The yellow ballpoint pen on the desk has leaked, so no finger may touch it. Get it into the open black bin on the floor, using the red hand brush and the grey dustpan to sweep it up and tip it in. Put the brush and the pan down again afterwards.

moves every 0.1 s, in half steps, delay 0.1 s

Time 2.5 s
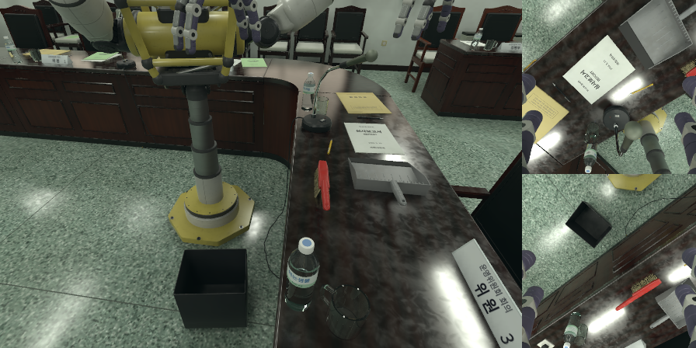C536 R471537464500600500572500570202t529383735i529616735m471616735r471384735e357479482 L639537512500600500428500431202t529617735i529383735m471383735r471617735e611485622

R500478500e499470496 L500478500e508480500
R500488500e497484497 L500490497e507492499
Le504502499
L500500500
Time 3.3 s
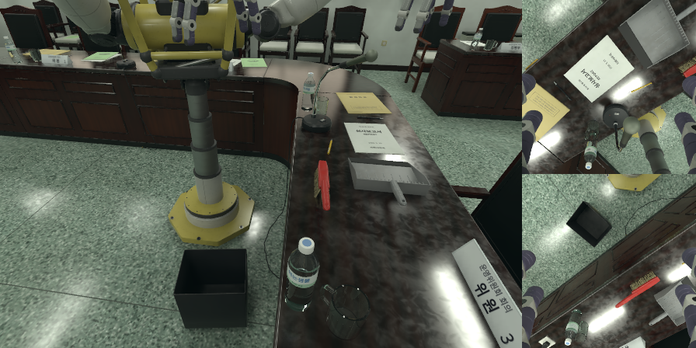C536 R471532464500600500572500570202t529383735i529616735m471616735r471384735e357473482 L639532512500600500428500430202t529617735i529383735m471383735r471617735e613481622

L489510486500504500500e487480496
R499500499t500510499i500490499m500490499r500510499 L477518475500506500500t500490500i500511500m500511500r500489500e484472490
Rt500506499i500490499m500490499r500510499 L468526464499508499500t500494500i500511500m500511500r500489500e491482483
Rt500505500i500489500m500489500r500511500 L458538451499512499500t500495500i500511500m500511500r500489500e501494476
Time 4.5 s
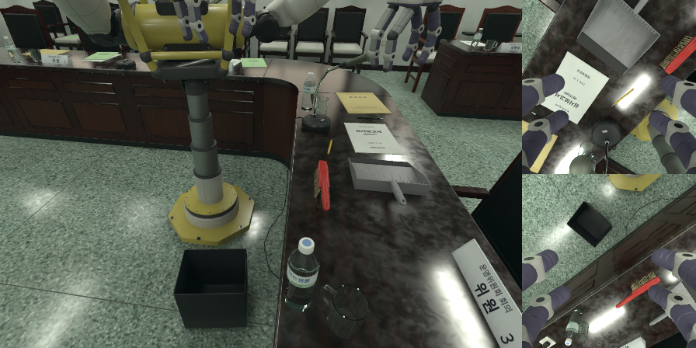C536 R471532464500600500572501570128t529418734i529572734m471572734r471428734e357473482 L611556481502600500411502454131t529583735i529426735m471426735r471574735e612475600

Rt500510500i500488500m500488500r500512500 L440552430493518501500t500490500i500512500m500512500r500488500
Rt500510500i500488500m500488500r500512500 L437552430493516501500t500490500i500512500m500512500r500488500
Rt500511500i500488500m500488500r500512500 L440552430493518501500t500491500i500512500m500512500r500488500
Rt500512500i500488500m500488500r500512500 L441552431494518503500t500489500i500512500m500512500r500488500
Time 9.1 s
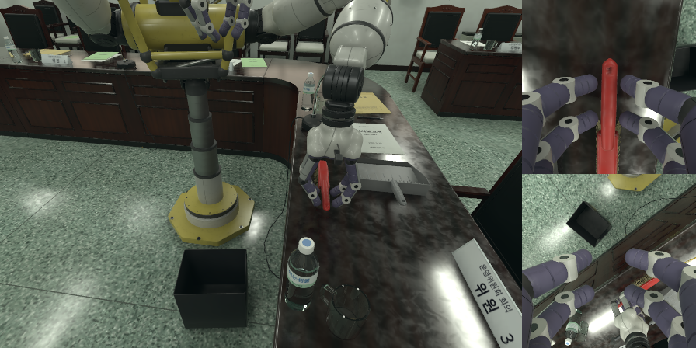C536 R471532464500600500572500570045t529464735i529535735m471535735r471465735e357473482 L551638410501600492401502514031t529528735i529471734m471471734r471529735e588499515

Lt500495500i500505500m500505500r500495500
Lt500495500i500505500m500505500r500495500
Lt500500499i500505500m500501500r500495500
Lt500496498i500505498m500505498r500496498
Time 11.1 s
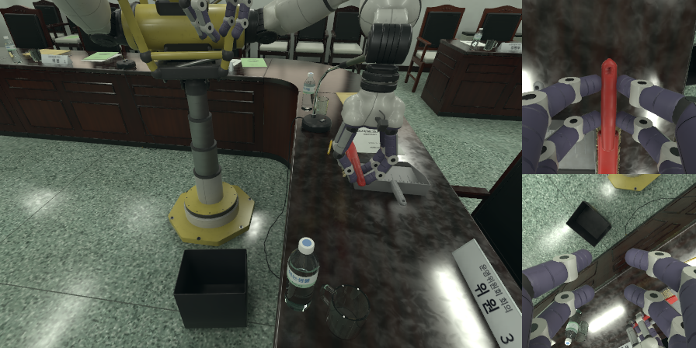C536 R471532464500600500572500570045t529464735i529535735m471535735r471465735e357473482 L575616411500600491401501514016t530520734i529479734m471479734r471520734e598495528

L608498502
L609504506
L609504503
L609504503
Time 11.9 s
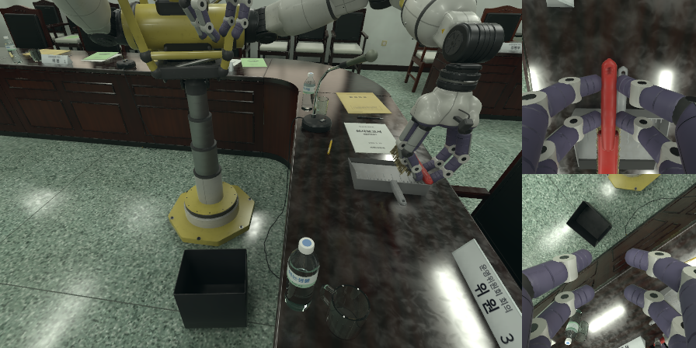C536 R471532464500600500572500570045t529464735i529535735m471535735r471465735e357473482 L620616412499600492401500514016t530520734i529479734m471479734r471520734e607507533

L603516503501500496500
L591518502
L575518501
L555516498
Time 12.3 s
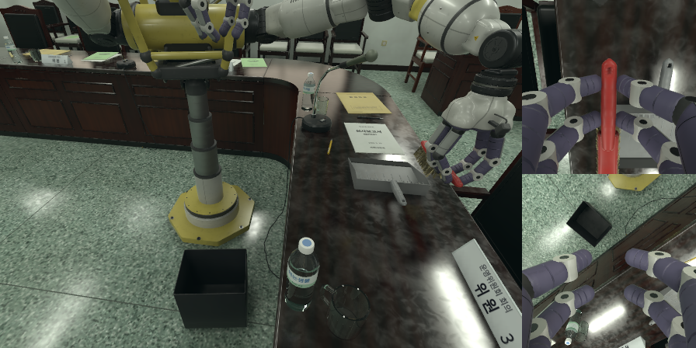C536 R471532464500600500572500570045t529464735i529535735m471535735r471465735e357473482 L645619414498600493401499515016t530520734i529479734m471479734r471520734e608516529

L535510498e484502473
L518504498e484490482
hold
hold
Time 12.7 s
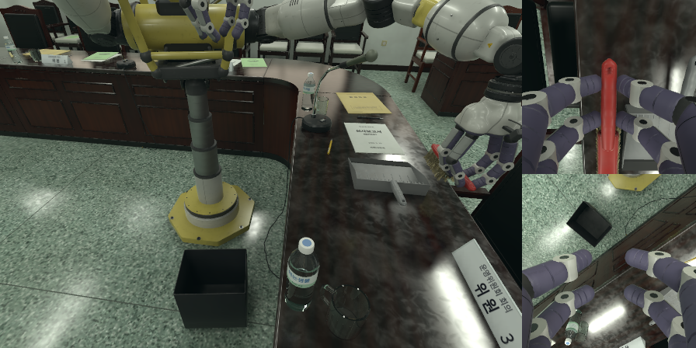C536 R471532464500600500572500570045t529464735i529535735m471535735r471465735e357473482 L655622414499600492401500515016t530520734i529479734m471479734r471520734e605519525

hold
hold
R503504500499496499500 L499508501
R507510501497492500500 L496522501
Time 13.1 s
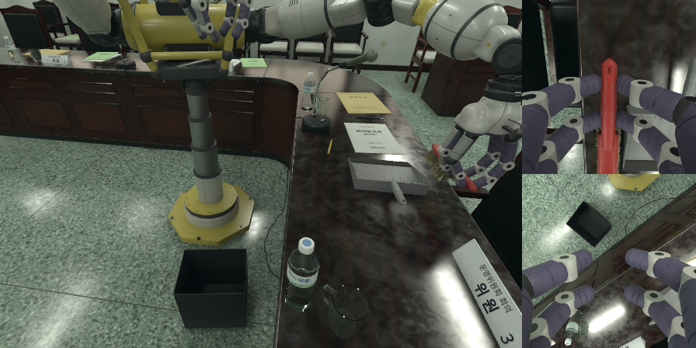C536 R471532464500600500572500570045t529464735i529535735m471535735r471465735e357473482 L655622414500600492401501515016t530520734i529479734m471479734r471520734e605518525

R514520503494484500500 L493542501e493504490
R523530505490476499500 L489552503e491500489
R526538505487470496500 L482550504e496498499
R527540507487466496500 L477536506e500494506
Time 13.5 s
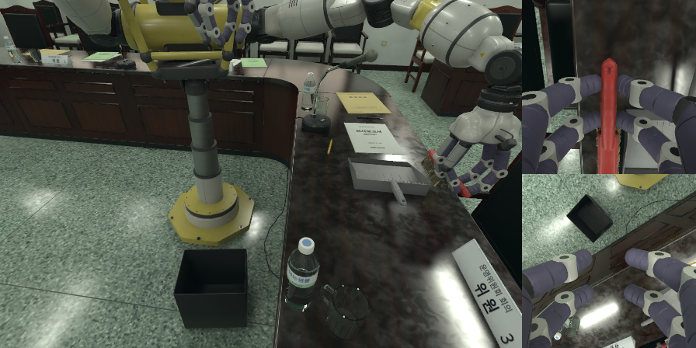C536 R474537464501600496563503578045t529464735i529535735m471535735r471464735e358474481 L653631414500600493401501515016t530520734i529479734m471479734r471520734e605519524

R527540507487466496500 L468520505e501490507
R530542507487466496500 L460506503e500482511
R528540505486466495500 L452498501501504501500e496476507
R528542505486464495500 L445494496
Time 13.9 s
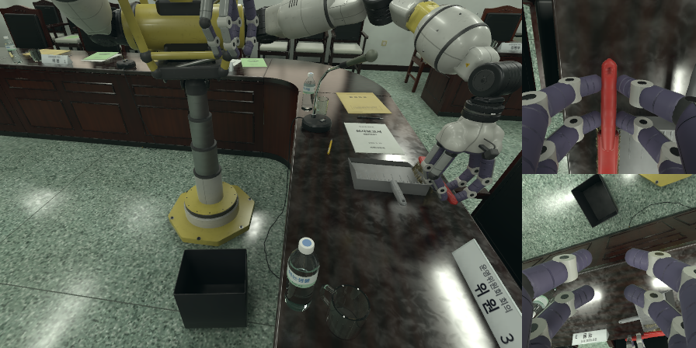C536 R481546465505599487541510591045t529464735i529536735m471536735r471464735e359477479 L647637415501600492401502514016t530520734i529479734m471479734r471520734e606517526

R525542503486464495500 L436496494503504500500
R528546497489466494500 L429498492503504500500
R527548487489466494500 L426498495503504503500
R528552477487466496500 L425498497503504503500
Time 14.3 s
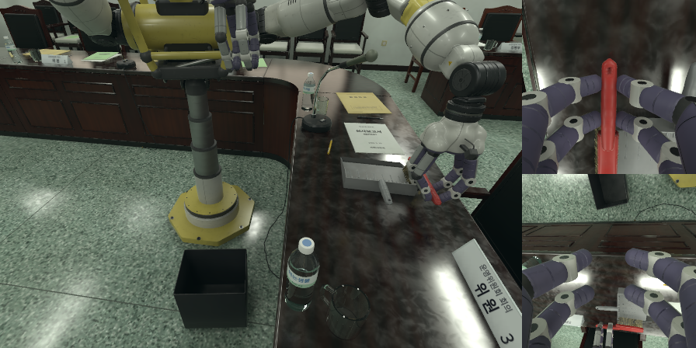C536 R487555465512597479516519597045t529464735i529536735m471536735r471464735e359481477 L633636413501600492402502518016t530520734i529479734m471479734r471520734e604510527

R527556470486466495500 L425498497503506503500
R528558469487466493500 L424498495503506503500
R528558466487464493500 L424498498503504503500
R528558466486464495500 L424498498503504503500
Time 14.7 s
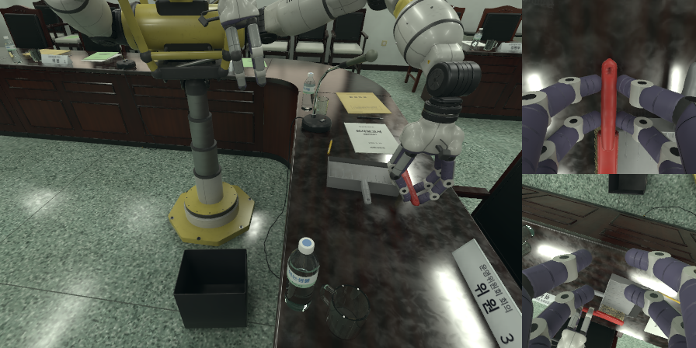C536 R494567459520594474491528595046t529464735i529536735m471536735r471464735e359489472 L617636413500600492402502522016t530520734i529479734m471479734r471520734e601505526

R526558464486466495500 L426498498503504503500
R528558466487466493500 L424498498503506503500
R526558464487466493500 L425498499501506501500
R526560464486466495500 L425498499501504501500
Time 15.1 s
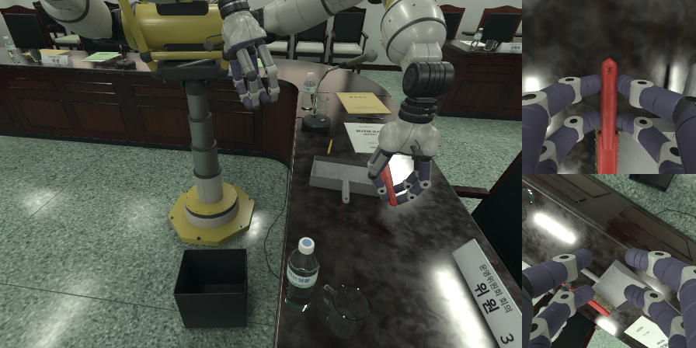C536 R501579452530591472467538587046t529464735i529536735m471536735r471464735e358499467 L600636412500600492403502526016t530520734i529479734m471479734r471520734e598500524

R525558466486466495500 L428498502503504503500
R526556464487466493500 L426498501503504503500
R525558463487466493500 L428498502503504503500
R525558463484466493500e487550482 L432496504503504503500e493500493
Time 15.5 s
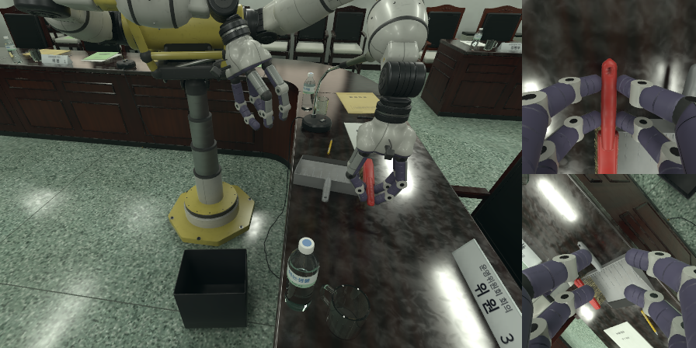C536 R507592445539588473446546571046t529464735i529536735m471536735r471464735e356510463 L584636412499600492404502529016t530520734i529479734m471479734r471520734e593496522

R526558464484466493500e489550486 L451498502503504500500e504512499
R529558464486466495500e491556486 L470500502e507514499
R528560463487466493500e494562486 L486500500e507510501
R528558460487466493500 Le504506501
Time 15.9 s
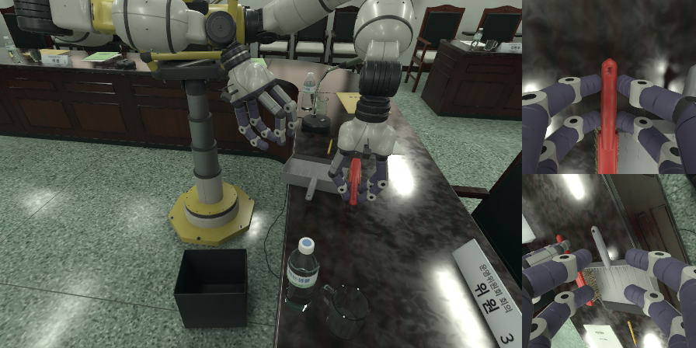C536 R514605437548584476431554549046t529464735i529536735m471536735r471464735e356522459 L573636413500600492405503532016t530520734i529479734m471479734r471520734e592496521

R528560463486466495500 L499500501503500503500
R531562463486470495500 L501500501
R536564468491478494500
R539564474493486496500
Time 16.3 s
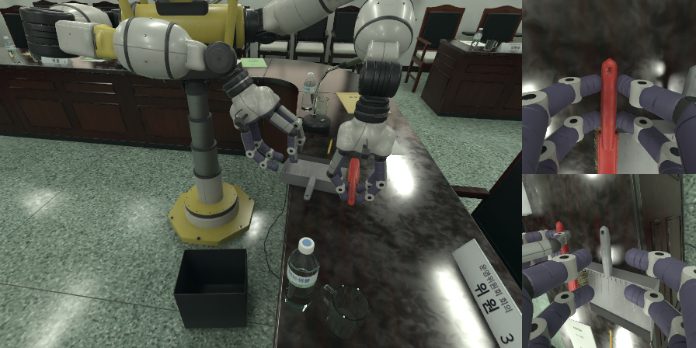C536 R521617430556581482423559525046t529464735i529536735m471536735r471464735e357535458 L572636413499600493405501532016t530520734i529479734m471479734r471520734e593497521

R532550481
R524538490497500497500
R513518493
hold
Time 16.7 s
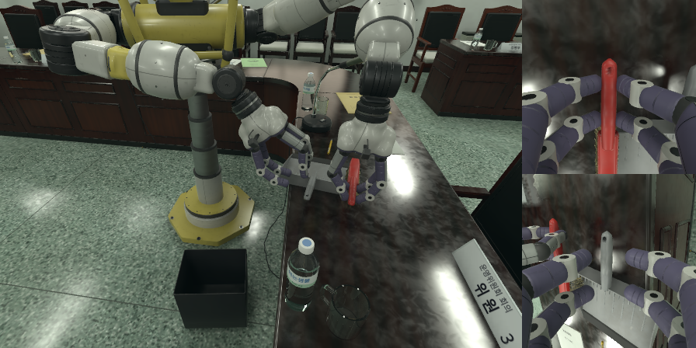C536 R528628426558580485422560517046t529464735i529536735m471536735r471464735e364546459 L573636413499600493405501532016t530520734i529479734m471479734r471520734e593497521

hold
hold
R507504501 L504496499
R517512505 L510490496
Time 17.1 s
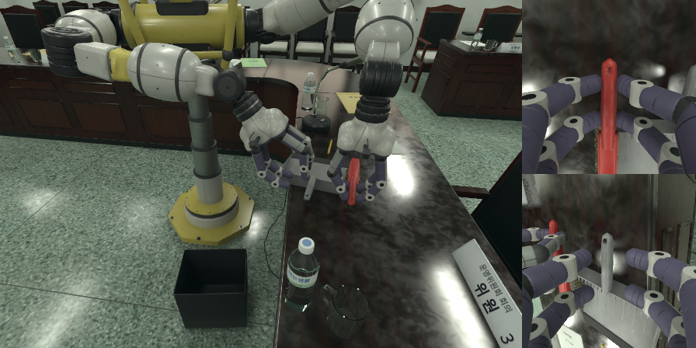C536 R529629426559579484423561517046t529464735i529536735m471536735r471464735e364546459 L572636413498600493405501532016t530520734i529479734m471479734r471520734e593497521

R528526505500502500500 L521478493
R535538498 L528466491
R535542495 L525466491
R531540494 L517472494
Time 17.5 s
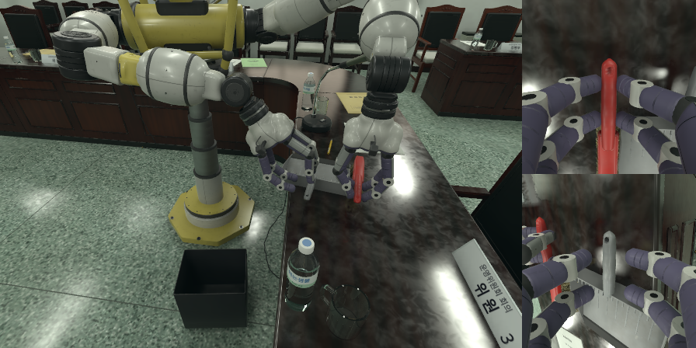C536 R534634426559579484423561518046t529464735i529536735m471536735r471464735e370550461 L577632411498600493405501532016t530520734i529479734m471479734r471520734e594497523

R524532493 L508482497
R517526494
R513516496
R507510496
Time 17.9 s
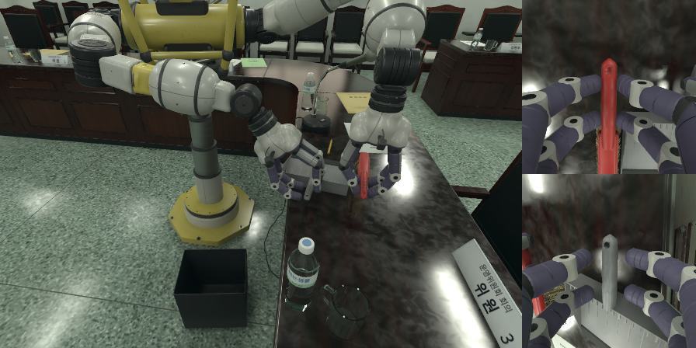C536 R540641425559579484423561518046t529464735i529536735m471536735r471464735e377555464 L579628411498600493405501532016t530520734i529479734m471479734r471520734e595496523

L500498500
R500502500
hold
hold
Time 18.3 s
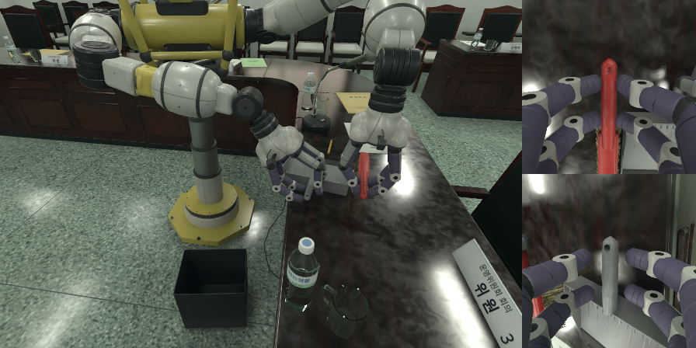C536 R541642424559579483423561518046t529464735i529536735m471536735r471464735e378556464 L579628411498600493405501532016t530520734i529479734m471479734r471520734e594496523

Rt500505500i500495500m500495500r500505500
hold
Rt500505500i500495500m500495500r500505500
Rt500505500i500495500m500495500r500505500
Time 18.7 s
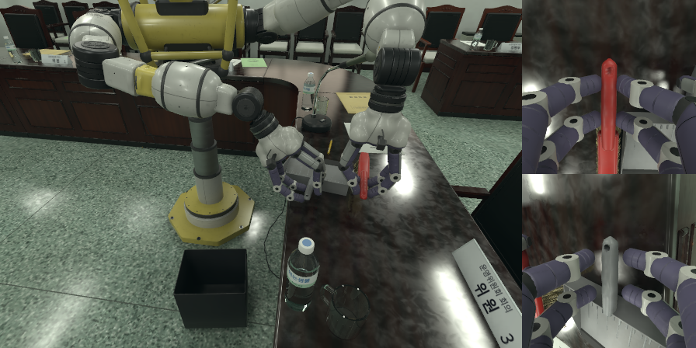C536 R541643425559579483423561518037t529469734i529531735m471531735r471469735e378556464 L579628411498600493405501532016t530520734i529479734m471479734r471520734e594496523

Rt500505500i500495500m500495500r500505500
Rt500505500i500495500m500495500r500505500
Rt500505500i500500499m500495500r500505500
Rt500505500i500501500m500499500r500501500
Rt500503499i500492498m500493498r500507498
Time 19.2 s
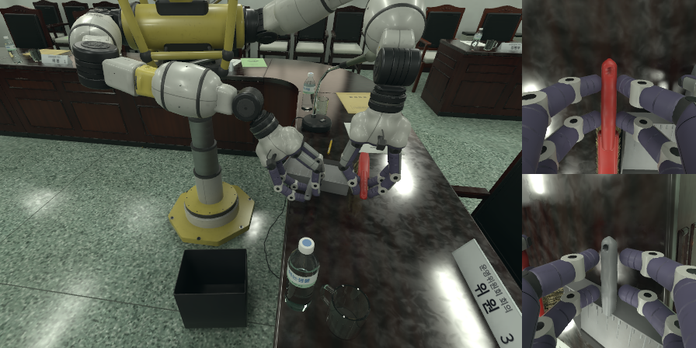C536 R541643425559579483423561518027t529475735i529528735m471527735r471473735e378556464 L579628411498600493405501532016t530520734i529479734m471479734r471520734e594496523

Rt500509495i500480493m500482493r500517493
Rt500516492i500470488m500472488r500527488
Rt500518492i500471488m500472488r500529488 Li500527488m500526489r500473488
Rt500517493
R501494501
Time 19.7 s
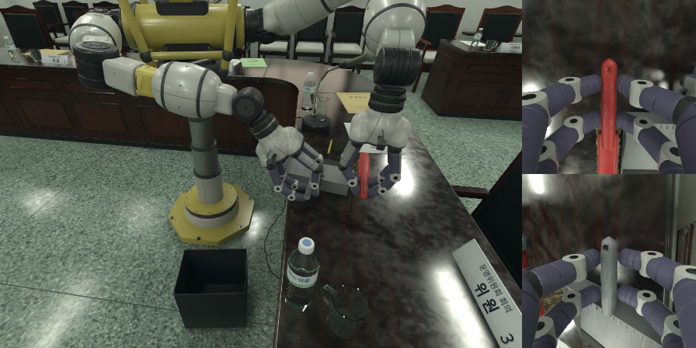C536 R541643424559579483423561518022t529478733i529525734m471524734r471475734e378556464 L579628411498600493405501532016t530520734i529479734m471479734r471520734e594496523

R500488500
R500478500
R500470500
R500460500
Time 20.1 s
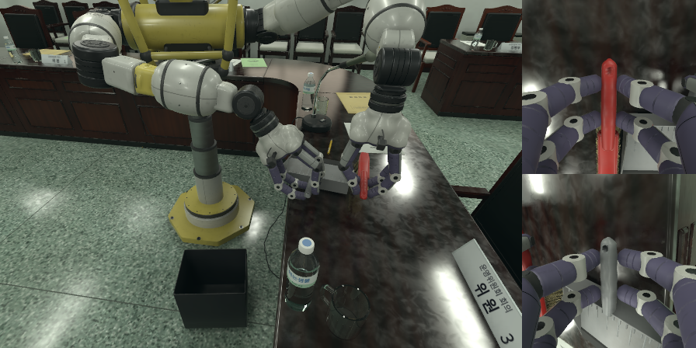C536 R541641425558579483423561518021t529478733i529525734m471524734r471475734e378555464 L579628411498600493405501532016t530520734i529479734m471479734r471520734e594496523

R499454499t500513495i500477491
R499452499t500510496i500482493
R500450500i500487494
R494454509499504501500i500490495r500529488
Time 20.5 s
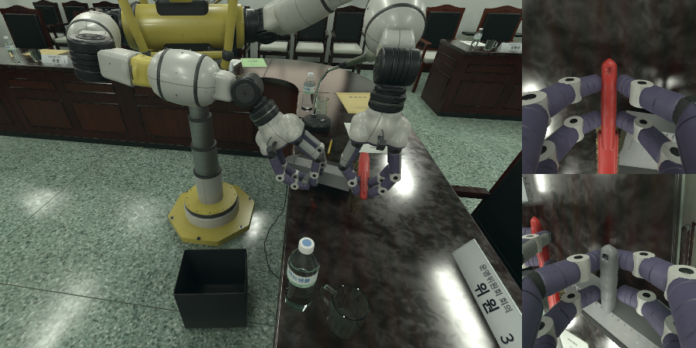C536 R541631425559579484423561518001t530486731i529513731m471524733r471474734e377550463 L579628411498600493405501532016t530520734i529479734m471479734r471520734e594496523

R487458519500508503500t500505498i500493497r500530488e491452497
R476466536501514504500i500495498r500531486 L501498507
R467474548504520507500i500498499r500532486 L503496517501498499500
R456482566509526508500 L507492532500496497500
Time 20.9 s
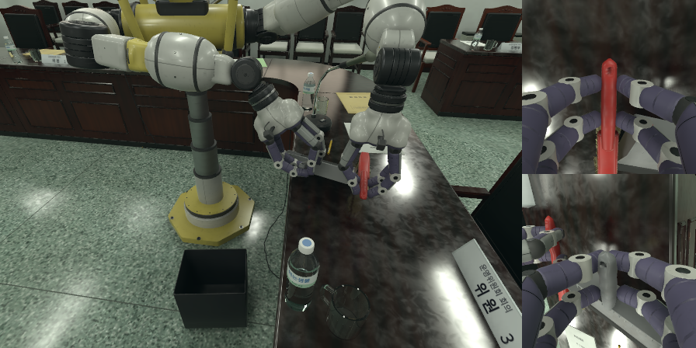C536 R538623428556581481422559523000t530489729i529507728m471524733r471475734e375540463 L579628411498600493405501532016t530520734i529479734m471479734r471520734e594496524

R447488574510528513500t500502499i500500501m500473489 L510488549500494497500
R442494580511530514500t500505498i500491496r500528488 L516486572500492497500
R442496583512532517500i500490495m500472489 L521484587500492497500
R440498584513532518500t500505497r500526489 L522482597501492496500
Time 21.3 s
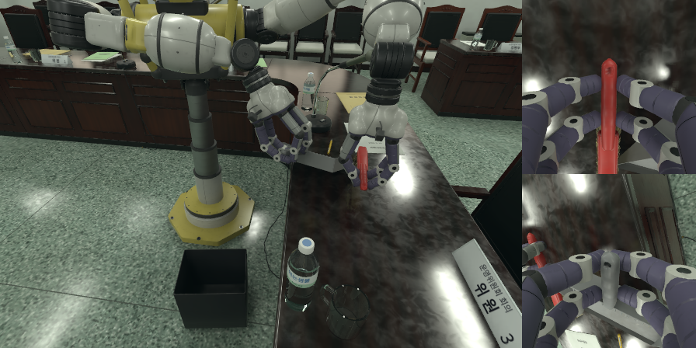C536 R528620441547585475425553539000t530489730i529509729m471524733r471477733e372528463 L581627419501600492404503529016t530520734i529479734m471479734r471520734e599491533

R442500583513532518500t500506497i500490495m500474490r500525490 L524482602501490496500
R442508577513530518500e523462517 L522486603504490496500
R444516574513530518500m500474489 L521492604504490496500
R444522569512532520500 L518500604506488494500
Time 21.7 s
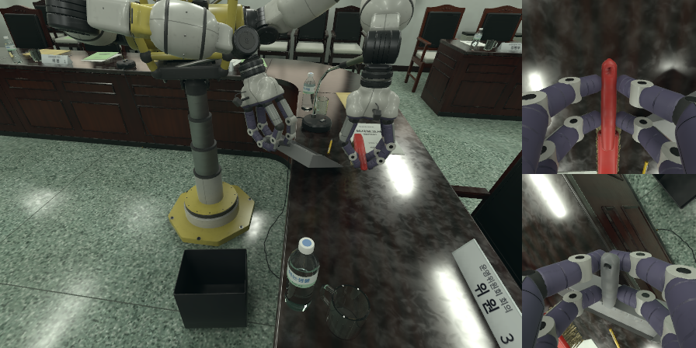C536 R513620460531591473434541563000t530488730i529509729m471523733r471477733e373519465 L586623442505599489402507521016t530520734i529479734m471479734r471520734e607484553

R443530567512532520500 L515504607504486493500e511476572
R444534563510530518500m500475490 L511508600504486493500e505474564
R441538560510532518500m500477491r500526489 L510514599504486493500e502478558
R446538559512530520500i500489494m500479492 L509514582506488494500e498480542
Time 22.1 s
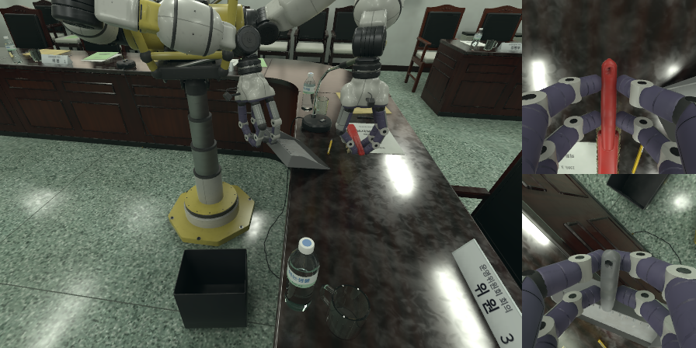C536 R502625473517595474446531578000t530488730i529509729m471521732r471477733e376516467 L589624462509599488401511513016t530520734i529479734m471479734r471520734e611480572

R448538556510528521500m500480493 L506512565507490496500e498484528
R454532547509526520500m500481494 L505508544506494497500e495486514
R462526539506520517500i500488494 L505504530506496497500e493488504
R475520529506514514500i500490495m500479492 L502500516e494492497
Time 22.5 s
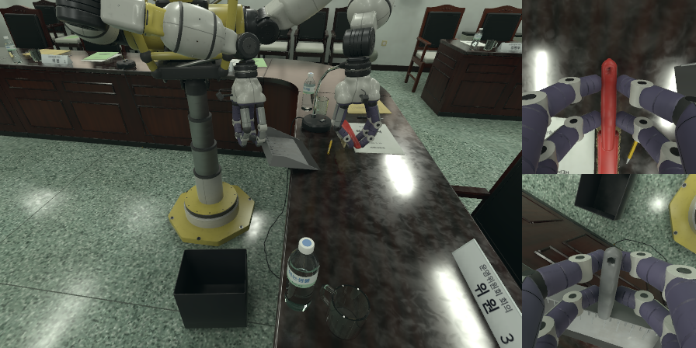C536 R488633486502598480465520592000t530488730i529509729m471519731r471478733e379517468 L591627479513598488401514504016t530520734i529479734m471479734r471520734e611477581

R485512519504508510500t500510497i500486495m500483494r500514495 Le497496492
R493506507503504506500r500514495 L501500499
R497502503t500496504i500507506m500511505r500493506
Rt500497504i500505505r500494505
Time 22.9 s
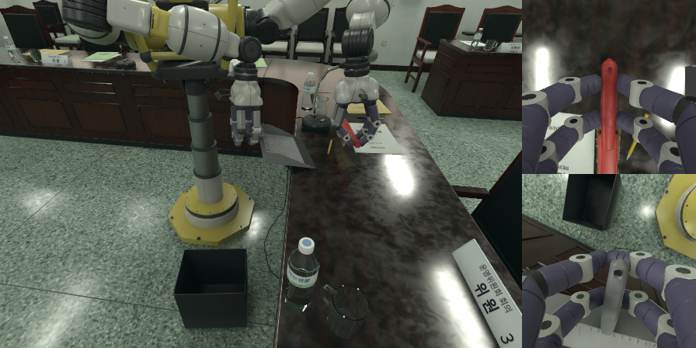C536 R484636490495598482471516594000t530489731i529509730m471510730r471490729e382518469 L591627481514598489401515504016t530520734i529479734m471479734r471520734e611476582

Rt500499503i500503504r500497504
Rt500503501i500497501m500504501r500502501
Rt500505500i500501500r500504500
Rt500499500i500501500m500506499r500495499
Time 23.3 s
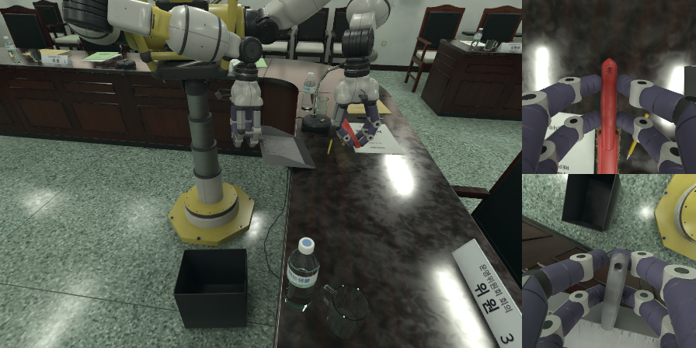C536 R484636491495598482471515594001t530487735i529513735m471521734r471485735e382518469 L591627481514598490401515504016t530520734i529479734m471479734r471520734e611476581

Ri500501500r500495499
Rm500507500
Ri500499500m500508501r500495499
Rr500495499
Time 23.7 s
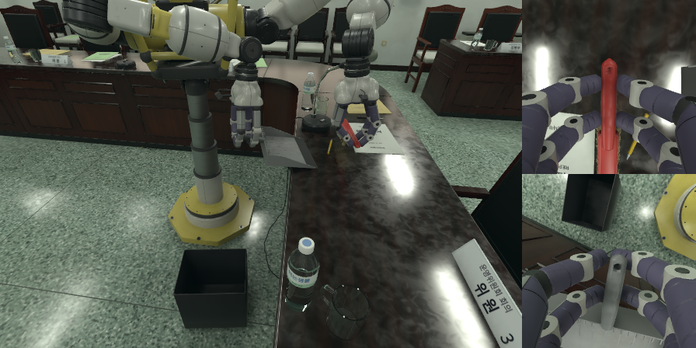C536 R484636491495598482471515594003t530486735i529515735m471527734r471481734e382518469 L591627481514598490401515504016t530520734i529479734m471479734r471520734e611476581

Rr500494500
Rr500492501
Rr500491501
Rr500492501
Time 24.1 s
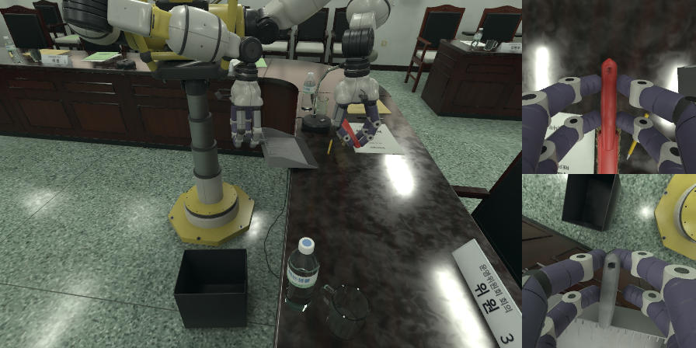C536 R484636491495598482471515594003t530486735i529515735m471533734r471475734e382518469 L591627481514598490401515504016t530520734i529479734m471479734r471520734e611476581

hold
hold
R500502500501502499500
R500506500504502496500
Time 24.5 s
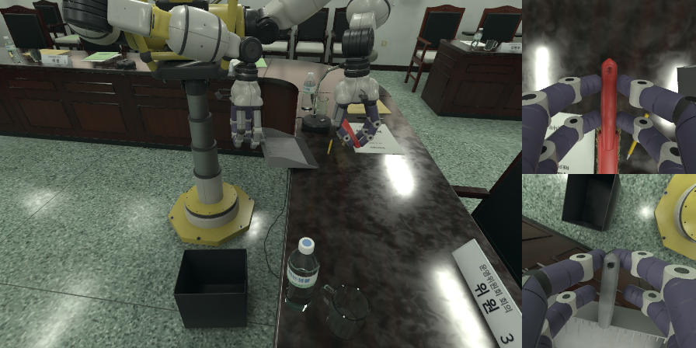C536 R484636491495598482471515594003t530486735i529515735m471533734r471467734e382518469 L591627481514598490401515504016t530520734i529479734m471479734r471520734e611476581

R501512499508504489500
R501514499511506486500
R501516499514508483500
R501518499515508481500
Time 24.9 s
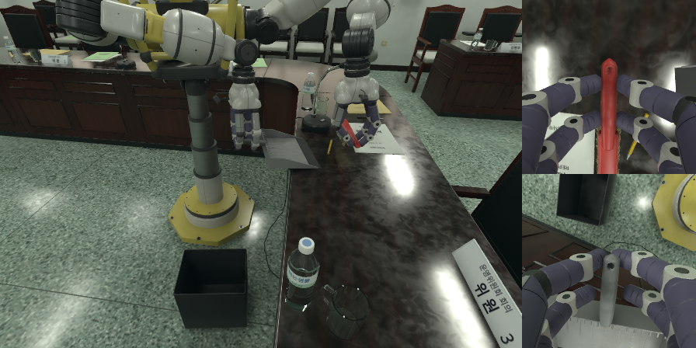C536 R485638491501599487475512596003t530486735i529515735m471533734r471467735e377522466 L591627481514598490401514504016t530520734i529479734m471479734r471520734e611477581

R501520499515508481500
R501520499514508483500
R504518499514506486500
R506514500513506487500
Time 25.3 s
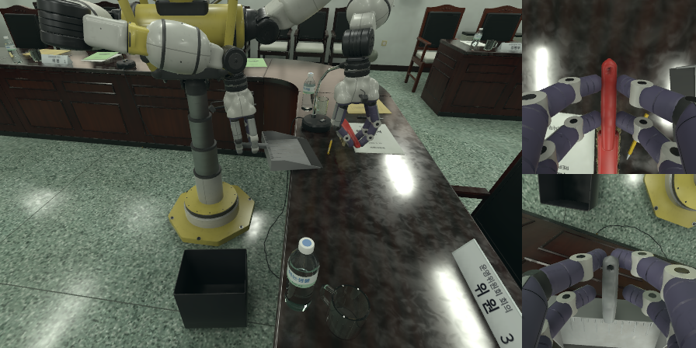C536 R486642491513599497482505598003t530486735i529515735m471533734r471467735e365530461 L591627481514598489401514504016t530520734i529479734m471479734r471520734e611477582

R510510501507504490500
R514510503
R518508504501500499500
R518506504
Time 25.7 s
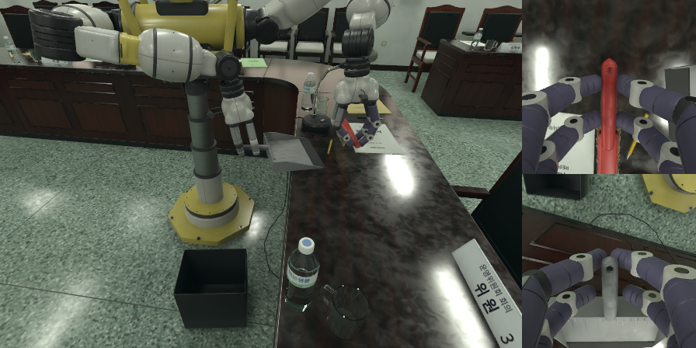C536 R488645491520598503485500599003t530486735i529514735m471533734r471467735e361536459 L591627481514598490401515504016t530520734i529479734m471479734r471520734e611476581

R513502501
R508502500
R504500501
R501500501
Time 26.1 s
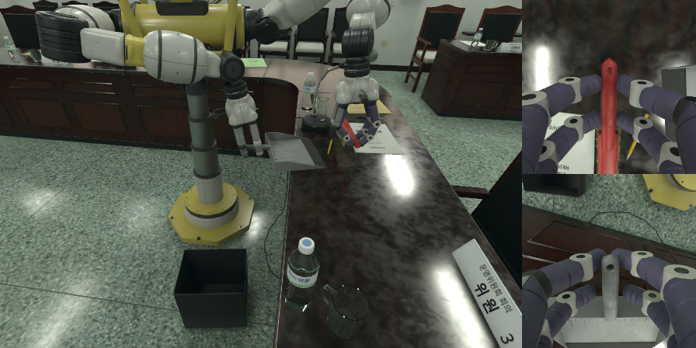C536 R491646492520598503485500599003t530486735i529514735m471533734r471467735e364537459 L591627481514598490401515504016t530520734i529479734m471479734r471520734e611476581

hold
hold
R503500500
R507498501500500497500
